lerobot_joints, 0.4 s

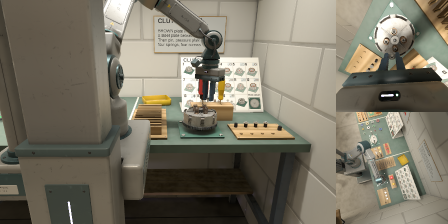R joints 4 42 -62 112 47 55 -45, 354 -356 917, 1 0 -100, 70 71 0, 19. Torso joints 500. Base. Camera -573 -177 1155, 95 -2 -31, -1 -100 1
{"j1.pos": 4.5, "j2.pos": 42.1, "j3.pos": -61.8, "j4.pos": 112.4, "j5.pos": 46.6, "j6.pos": 54.6, "j7.pos": -45.4, "grip.pos": 17, "t1.pos": 499.6, "forward.pos": 0.0, "left.pos": 0.0, "turn_left.pos": 0.0}

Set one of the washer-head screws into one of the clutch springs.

{"j1.pos": 2.6, "j2.pos": 41.4, "j3.pos": -61.8, "j4.pos": 114.4, "j5.pos": 46.7, "j6.pos": 53.4, "j7.pos": -44.7, "grip.pos": 0, "t1.pos": 499.6, "forward.pos": 0.0, "left.pos": 0.0, "turn_left.pos": 0.0}
